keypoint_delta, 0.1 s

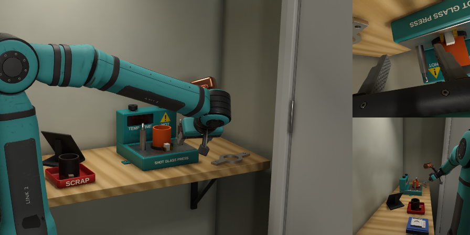R 59 490 1663, -22 62 75, -96 -1 -27, 68. Camera 573, 0 25 97, 100 -2 0

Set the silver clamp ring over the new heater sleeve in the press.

R544518518535503489529504518
